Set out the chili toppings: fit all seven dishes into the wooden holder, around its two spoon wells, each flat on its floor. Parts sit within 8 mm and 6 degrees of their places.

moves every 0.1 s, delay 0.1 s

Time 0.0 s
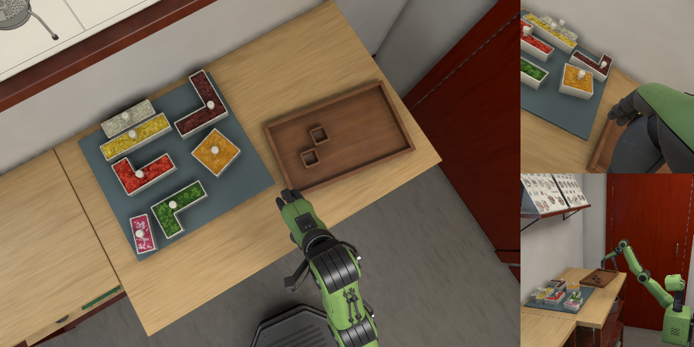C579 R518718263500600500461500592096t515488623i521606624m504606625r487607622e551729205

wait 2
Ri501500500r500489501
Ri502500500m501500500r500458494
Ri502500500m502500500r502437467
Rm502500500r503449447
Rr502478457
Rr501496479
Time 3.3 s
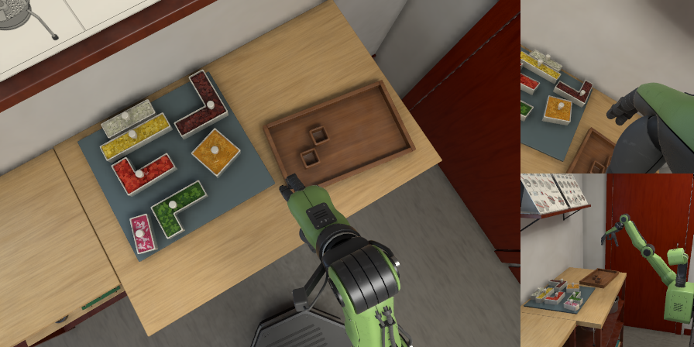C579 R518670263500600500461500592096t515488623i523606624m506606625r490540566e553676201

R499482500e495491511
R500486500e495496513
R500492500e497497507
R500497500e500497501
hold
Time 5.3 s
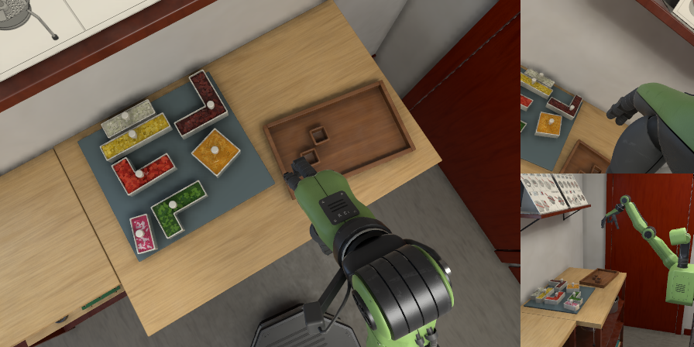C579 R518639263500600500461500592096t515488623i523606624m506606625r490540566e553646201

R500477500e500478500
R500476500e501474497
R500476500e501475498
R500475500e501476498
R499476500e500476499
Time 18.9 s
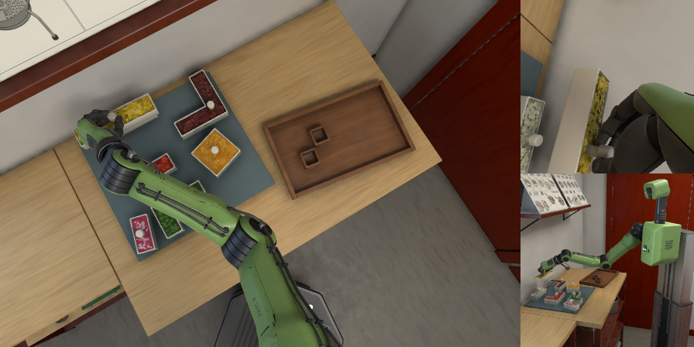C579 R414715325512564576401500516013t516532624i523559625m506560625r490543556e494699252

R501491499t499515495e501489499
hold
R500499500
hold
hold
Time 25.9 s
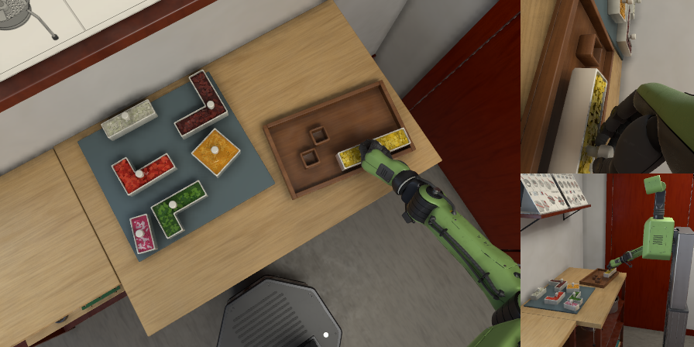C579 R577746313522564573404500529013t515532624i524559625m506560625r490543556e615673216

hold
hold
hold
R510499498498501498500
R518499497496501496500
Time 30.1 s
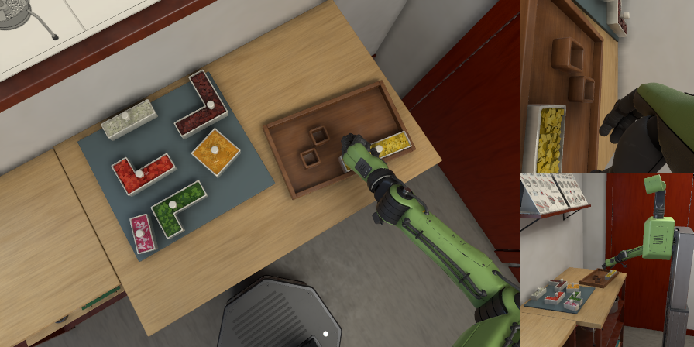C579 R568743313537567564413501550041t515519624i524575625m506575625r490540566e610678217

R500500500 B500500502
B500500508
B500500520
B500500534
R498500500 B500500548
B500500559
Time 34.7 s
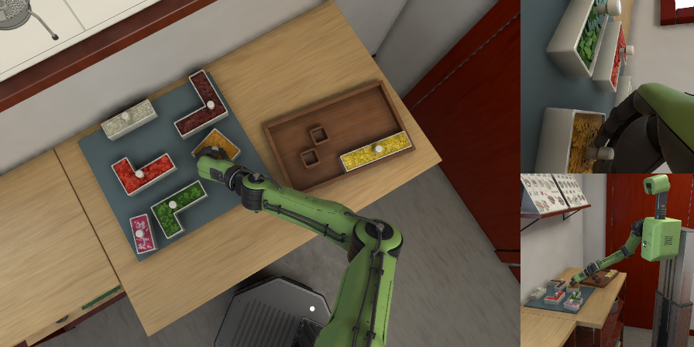C579 R470753313496567574400500495012t515530624i524557625m506559626r490542558e555689249

R496472499500503499500t501517495i498492497m499490495
R493462498500504500500r500501499
R491458497501505500500t499517495m500491496r500501500
R493459494501508500500
R493471497501509500500
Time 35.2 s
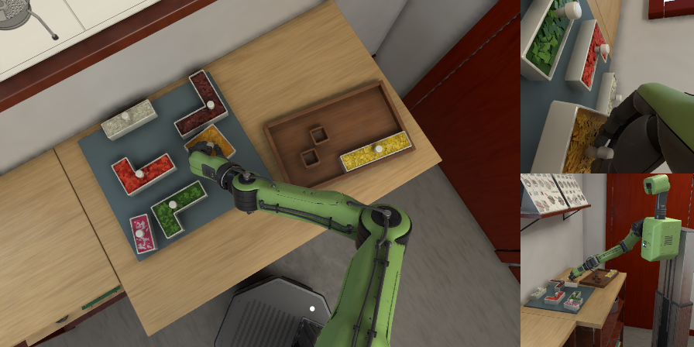C579 R467736312502567575400501502012t517530624i524556625m506557625r490543556e557677258

R488489506502509501500
R487502510502506501500
R491503506
hold
hold
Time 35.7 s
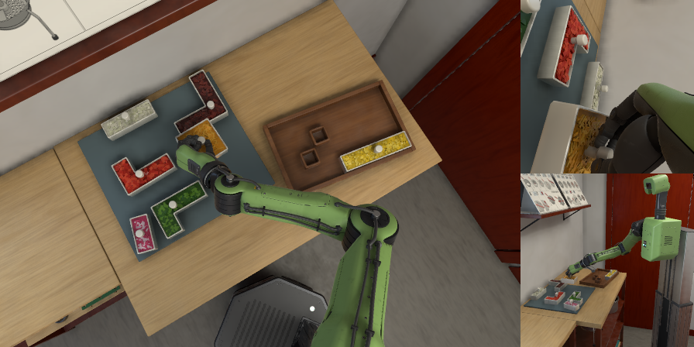C579 R463732314510566575401500513012t516530624i524556625m507558626r490543556e552684255

Rt498517495
hold
hold
R499499499
hold
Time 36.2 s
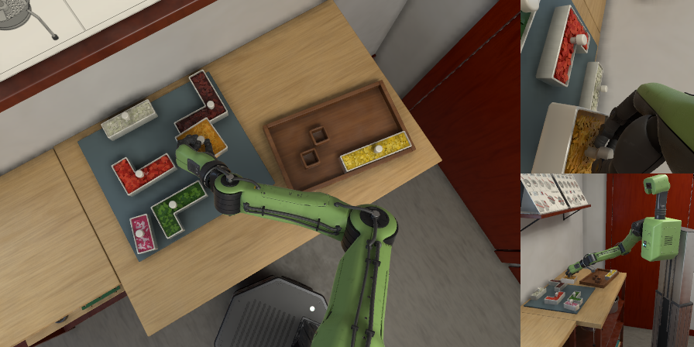C579 R463732314509565575401500513012t516530624i524556625m507558626r490543556e551684255

hold
hold
Ri499493498 B500500496
B500500483
R501499499 B500500464
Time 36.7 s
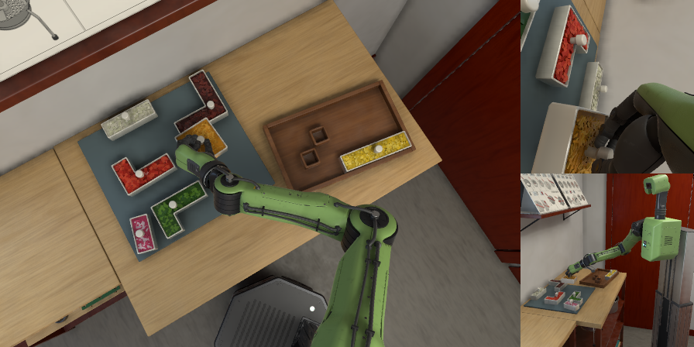C579 R463732314510565575401500513012t516530624i524556625m507558626r490543556e552685255

B500500447
R503499500 B500500438
R502499500500500500500 B500500436
B500500440
B500500451
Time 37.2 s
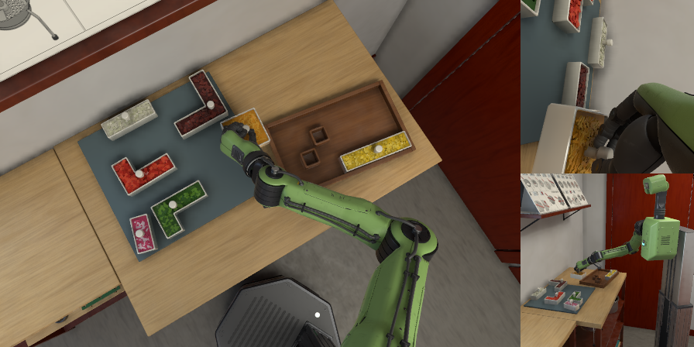C579 R499732322525566571406500533012t516530624i525556625m507558626r490543556e575684245

B500500467
B500500485
R497499499
hold
hold
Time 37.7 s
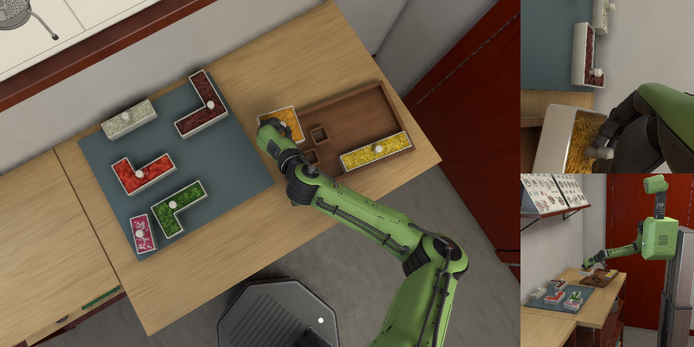C579 R513732323531565569409500541012t516530624i525556625m507558626r490543556e581684241

hold
hold
R514507500500498496500t498517494
R525516501500496493500
R524522501499496494500
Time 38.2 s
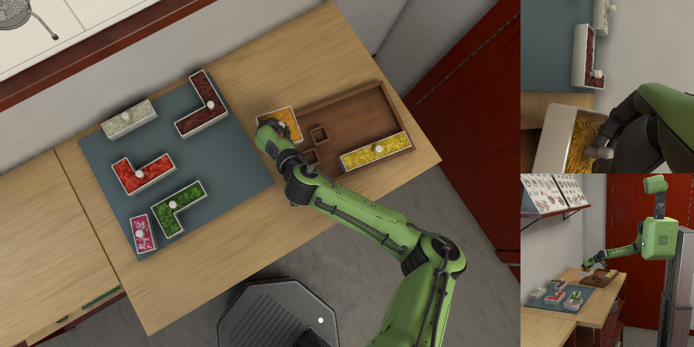C579 R514733323531565569408502540012t516530624i525556625m507558626r490543556e581684241

R514523499498498499500
R506515498
hold
R499499499
hold
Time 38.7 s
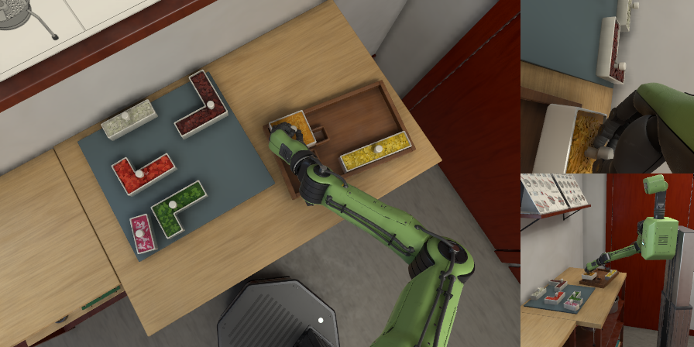C579 R521742324531565569407507536012t515530624i525556625m507558626r490543556e583683240

hold
hold
hold
R500498500
hold
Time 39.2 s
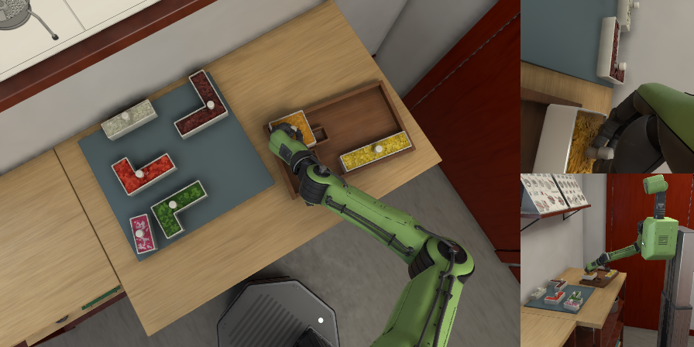C579 R521742323532565569407507536012t515530624i525556625m507558626r490543556e583683240

hold
hold
R500500500
R501502500500499501500
R500505500
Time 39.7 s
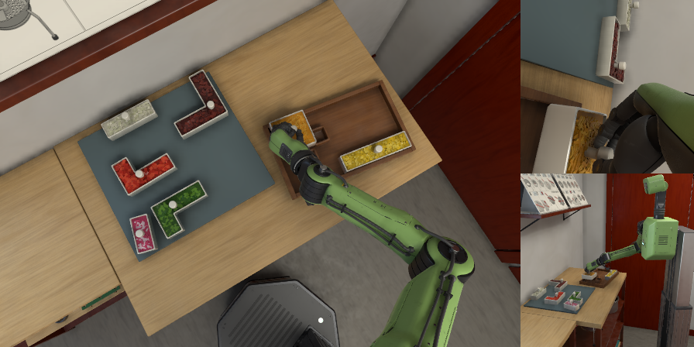C579 R522742324531565569407506536012t515530624i525556625m507558626r490543556e583683240

R500507500
R499507500
R500506499
R501504498499500500500
R503503498
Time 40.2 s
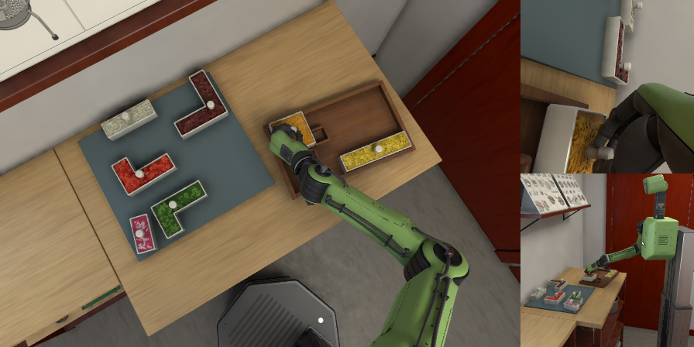C579 R522746324530566569407506535012t515530624i525556625m507558626r490543556e582686238

R502505499
R500507499
R499508499
R498508500
R498507500
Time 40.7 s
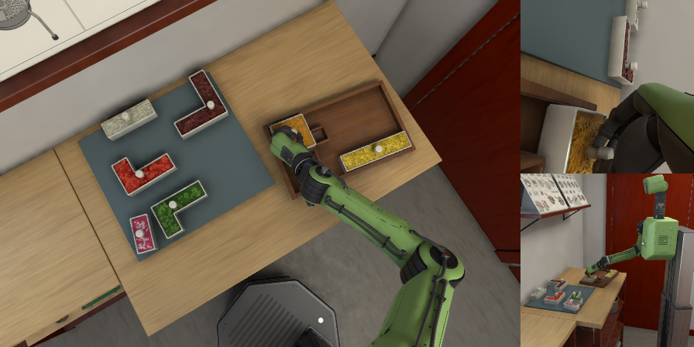C579 R522750324530566568407506535012t515530624i525556625m507558626r490543556e580689237

R498505500
R499504500
R499503499t500516495m499489495
R499502498
hold
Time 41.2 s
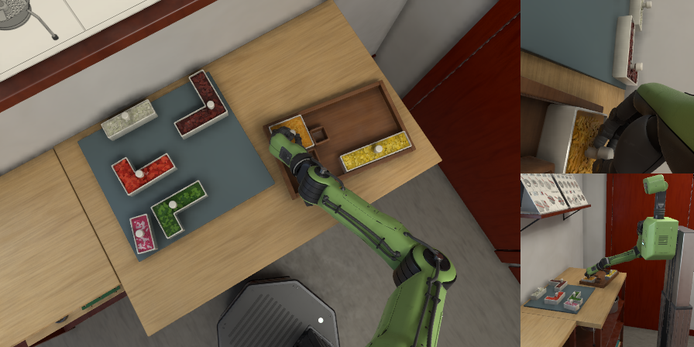C579 R522753324530566568407506535012t515530624i525556625m507558626r490543556e579691236

hold
R500499499500501500500
hold
R500500500500500500500t499508498i499497499m499495498
R500499500t499500500i500499500m500499500
Rt500499500i500502500m500502500
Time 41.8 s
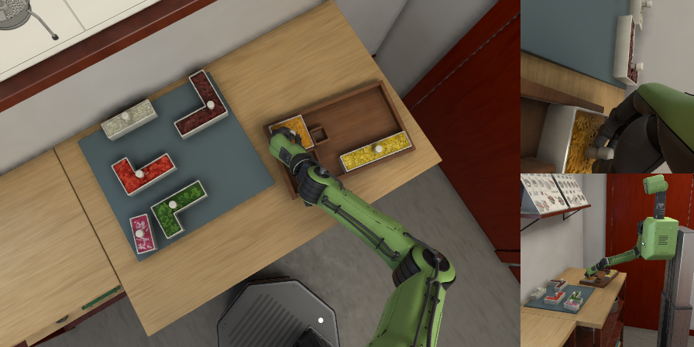C579 R522753324530567568407506536013t515529624i525556626m506558626r490543556e578691236

R500498499t500498500i500503500m500503500
R500498499t500497500i500504500m500504500
Rt500493500i500512500m500510500r500499502
R499492500500502500500t500489499i499516499m500514499r500498506
R497480502500505499500t500493500i499513500r500497507
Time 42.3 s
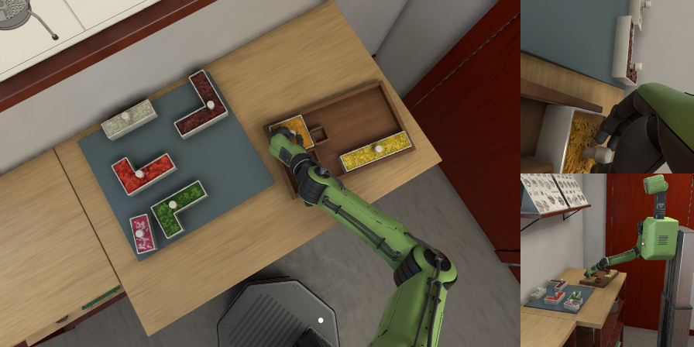C579 R522751324531567568407506537032t515522624i525569626m506569626r490542558e579690236

R489473510501508499500t500497500i499506500r500498506
R477473522502510502500r500499504
R468476533502511504500t500501500r500500503
R465480539501510504500
R466482540500508503500
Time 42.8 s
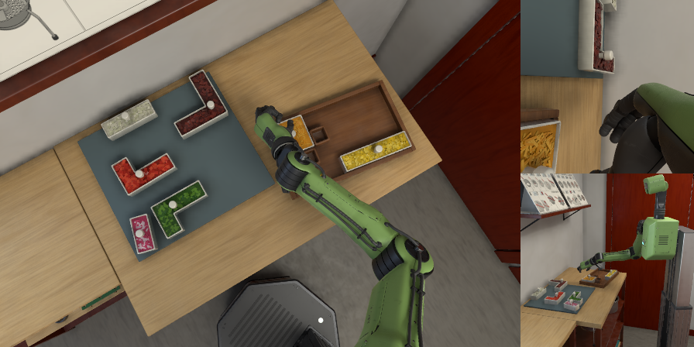C579 R512739334539566564414502551041t515519624i524575626m506575625r490540565e569693241

R469483538500506502500
R474485532500504502500
R480488524499502501500
R487491515
R494495507
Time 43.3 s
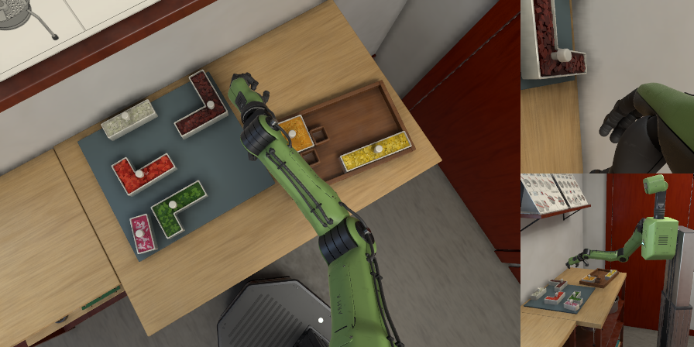C579 R498732351543568559418501558041t515519624i524575626m506575625r490540566e541695251

R499499501500500501500
hold
hold
B500500505
R500500500 B500500519
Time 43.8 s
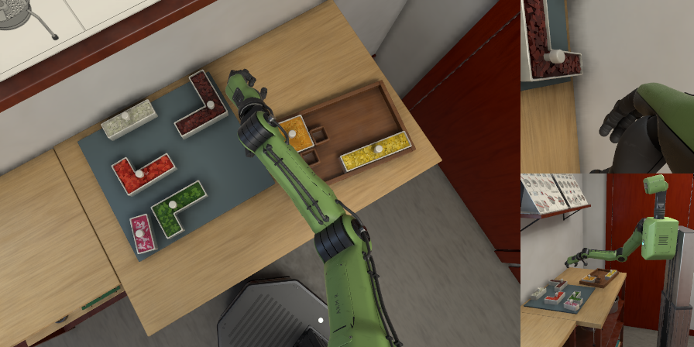C579 R497731351542569559419500558041t515519624i524575626m506575625r490540566e541694251

R499500500 B500500537
B500500549
R497499499 B500500548
B500500536
R501500500 B500500517
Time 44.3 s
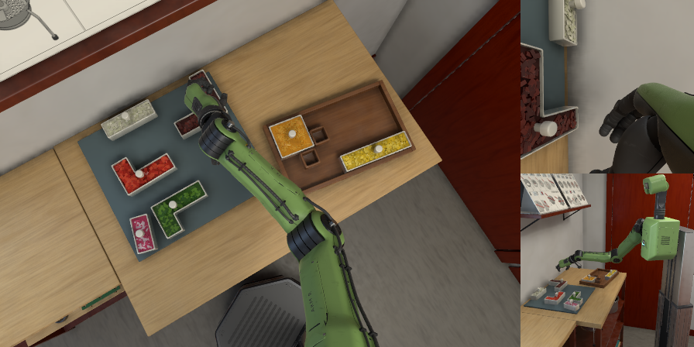C579 R467731346533569565411500545041t515519624i524575626m506575625r490540566e525694254

R504500501
R503500501500500500500
hold
hold
R499500499
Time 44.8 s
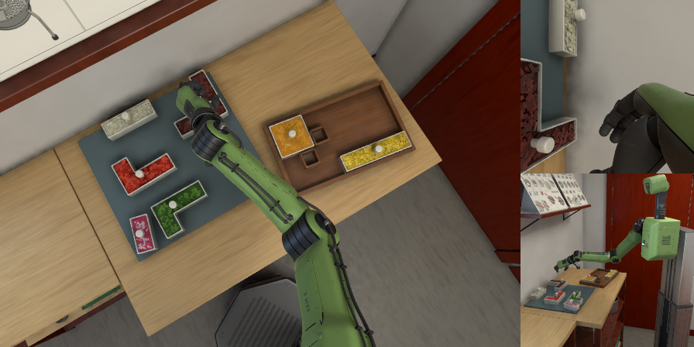C579 R467732346533569565411500545041t515519624i524575626m506575625r490540566e525694254

hold
hold
hold
hold
hold
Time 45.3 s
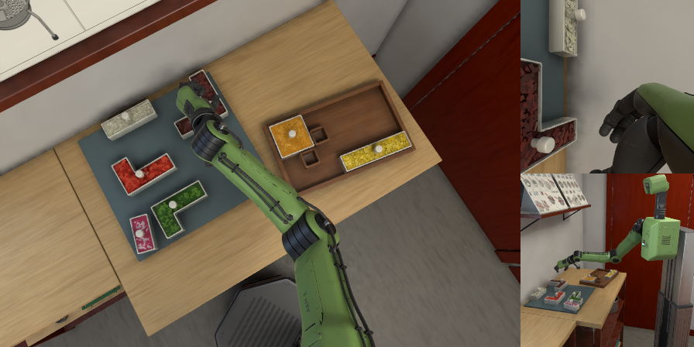C579 R467732346533569565411500545041t515519624i524575626m506575625r490540566e525694254

R500502500
R500509500e500509500
R500517500e500518500
R500523500e500523500
R499522500e500522500
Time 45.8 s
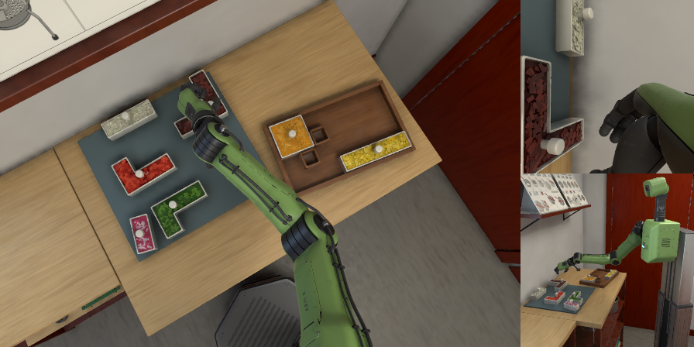C579 R467738346533569565411500545041t515519624i524575626m506575625r490540566e525700254

R499518499e500520500
R499509499e500511500
hold
hold
hold
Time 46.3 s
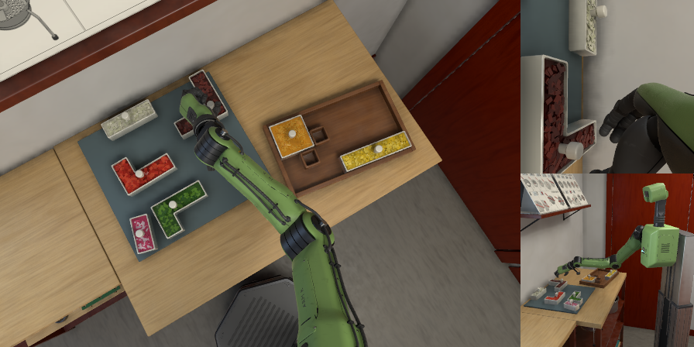C579 R466743346533569565411500545041t515519624i524575626m506575625r490540566e525705254

R500500500
R500501500t500502500i500497500m500497500
R500510499500499500500t500505500i500494500m500495500
R500522499499498500500m500495500
R501525499499498500500t500504500i500494500m500495500
R500520500500498501500t500504500i500494500m500495500
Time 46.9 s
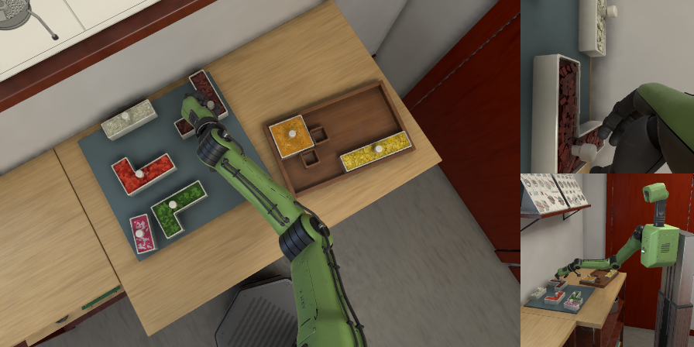C579 R466749345532569565410501543031t515523624i524569626m506570625r490540566e524706253

R500512500i500494500m500495500
Rt500504500i500494500m500495500
Rt500504500i500494500m500495500
R499500499t499504500i500494500m500495500
Rt499504500i500494500m500495500
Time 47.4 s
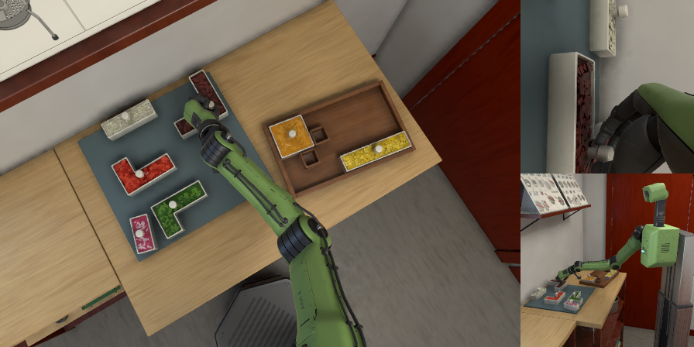C579 R466753346530569566409500542018t516529624i524560626m506562625r490540566e523707252

Rt500499500i500493500m500495500
Rt500502499i500497499m500499499
Rt501511497i499495497m500496497r500500499
Rt502520494i498492496m499493496r500500497
Rt503523493i497490496m499491496
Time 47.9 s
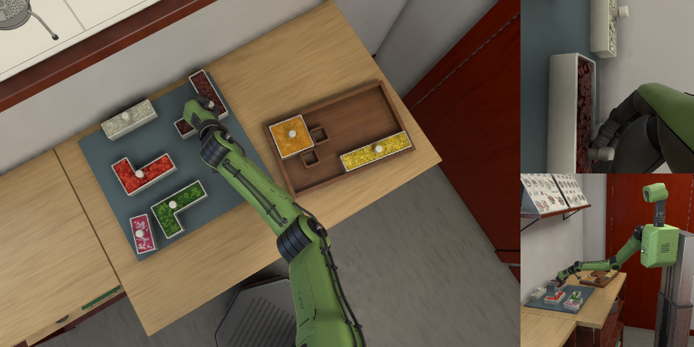C579 R466753346530570565409500542013t515530624i524556625m506559625r490540565e523707252

Rr500500497
Rm500490496r500500497
Rt502520493i498489496
R500499500500500500500r500500497
hold
Rr500501497
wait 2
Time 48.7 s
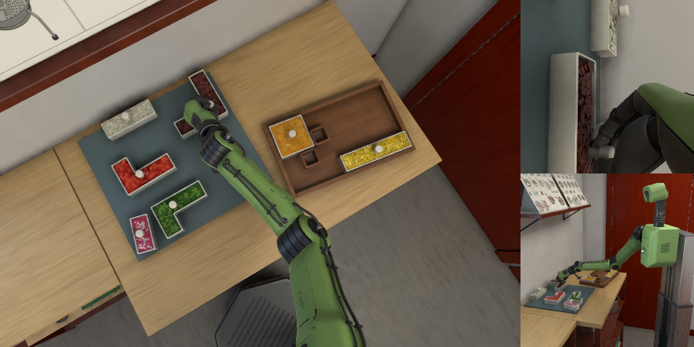C579 R467753346530570565409500542011t515531624i524556626m506559625r490541558e523707252

Rr500501499
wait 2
R499487497500502501500r500501499
R499472495500504502500
R503458490500506503500
R511451483500508504500
R523455474500510503500
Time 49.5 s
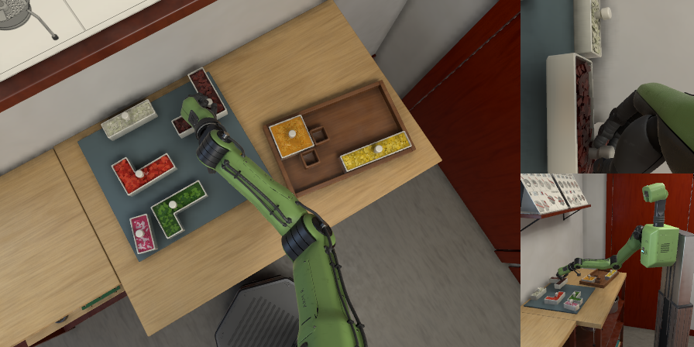C579 R467744344532570563411498546011t514532624i524556626m506560625r490543556e527706253

R534467467500510502500
R543485464501508500500
R549497465501505500500
R550502474502502501500
R548501486503500501500
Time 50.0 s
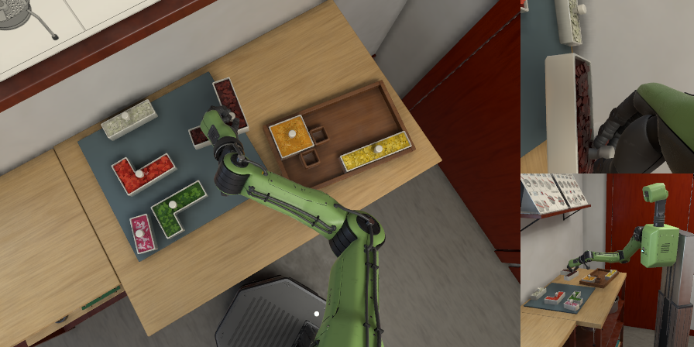C579 R485730327538571560419495558011t514532624i524556626m506560626r490543556e553699254

R543501504502498501500
R537502520501497500500t504520493m499489494
R535501534
R535500541499501498500
R532498539500502497500
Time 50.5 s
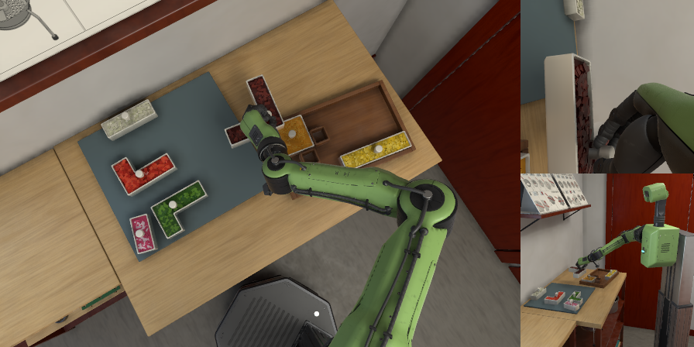C579 R509730335536569563417493556011t514532624i524556626m506560625r490543556e568655268

R526497531501503497500
R516497517501502498500
hold
hold
R499498499
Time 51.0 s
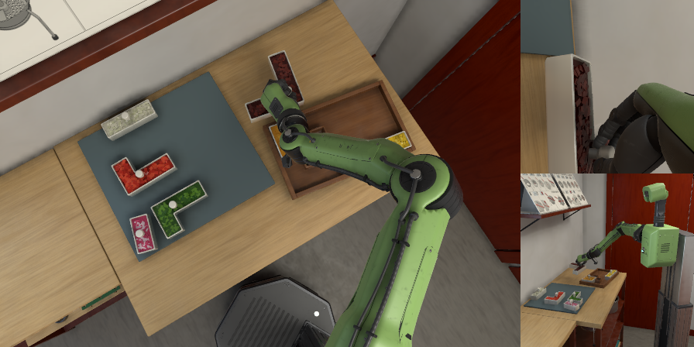C579 R518730346540567562419495558011t514532624i524556626m506560625r490543556e565648271

hold
hold
B500500499
B500500491
B500500475
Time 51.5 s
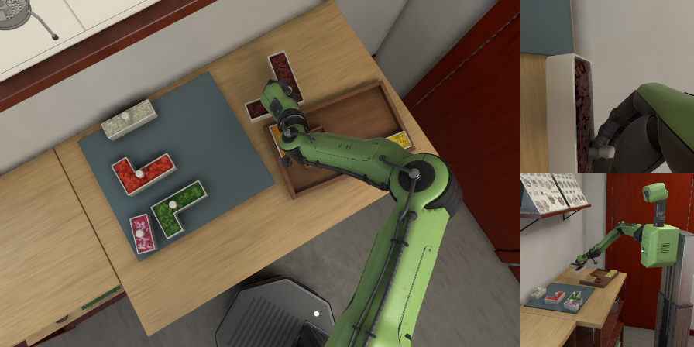C579 R518730346541567562419495558011t514532624i524556626m506560625r490543556e565648271

R501499499 B500500458
B500500444
R502499500 B500500435
R501499499 B500500431
B500500433
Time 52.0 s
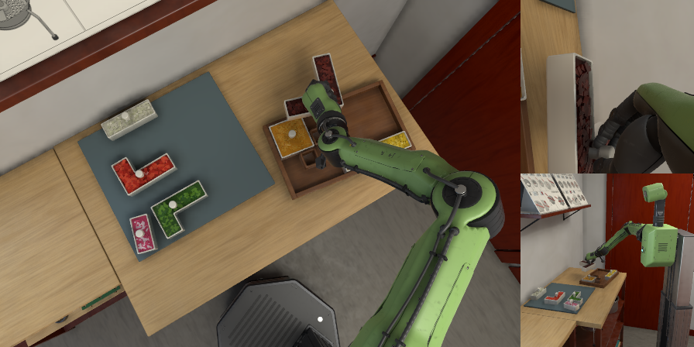C579 R549730343550567555429496570011t515532624i524556626m506560625r490543556e583648262

B500500440
B500500451
R498498500t505520493i497488495 B500500467
B500500484
R496498500
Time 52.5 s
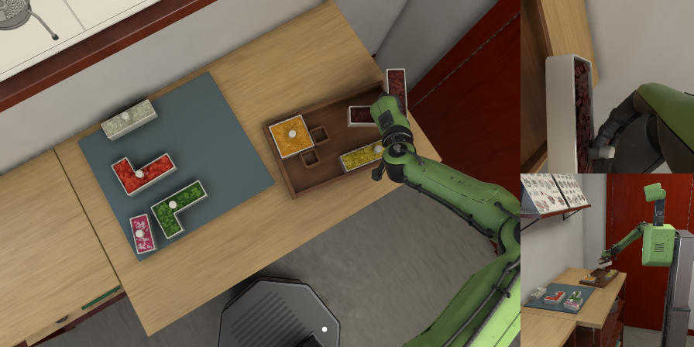C579 R588730333560567543445495583011t515532624i524556626m506560625r490543556e605649246

hold
hold
hold
hold
R497501504498493500500
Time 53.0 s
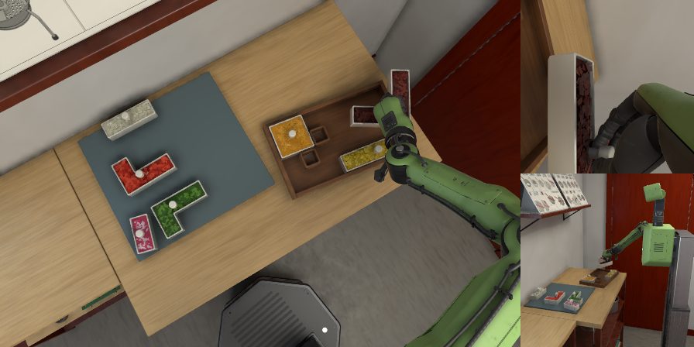C579 R588730333560567543445495583011t515532624i524556626m506559625r490543556e605648247

R495503509496486500500
R495505508494481498500
R496507504494479495500
R501513498495480496500
R507519493497484499500
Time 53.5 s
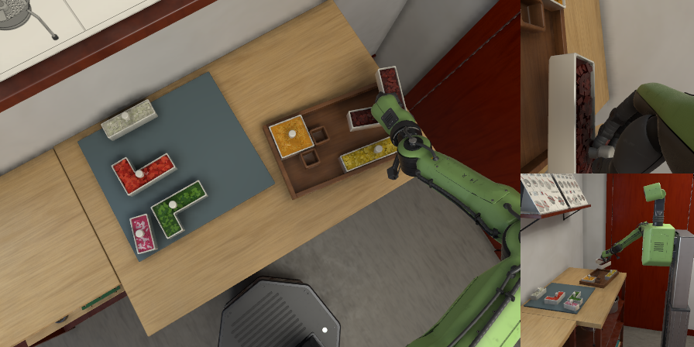C579 R586733336550569552426504567011t516532624i524556626m506559625r490543556e605650246

R509521491499490503500t502520493m500490496
R506519493501496506500
R502512496
R499504499501500502500
hold
